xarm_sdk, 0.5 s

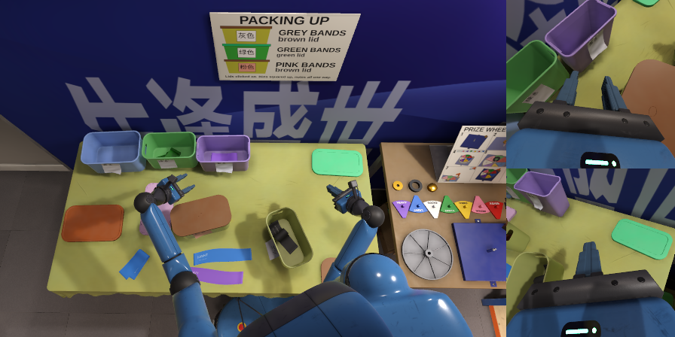R 414 -401 993, 78 14 -61, 18 -98 -1, 0. L 686 101 958, 32 -70 -64, -95 -21 -24, 45. Base. Camera 150 52 2247, 35 -16 -93, -41 -91 0
right.set_servo_cartesian([414.1, -400.9, 993.0, -179.4, -52.1, 9.7])
right.set_gripper_position(0)
left.set_servo_cartesian([686.4, 100.5, 957.6, -159.3, -46.9, -93.0])
left.set_gripper_position(403)
base.move(0.0, 0.0, 0.0)

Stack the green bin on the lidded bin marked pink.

right.set_servo_cartesian([414.7, -398.0, 993.9, -179.7, -52.0, 9.9])
right.set_gripper_position(4)
left.set_servo_cartesian([687.0, 103.3, 956.8, -159.3, -47.1, -93.0])
base.move(15.4, 81.5, -5.6)
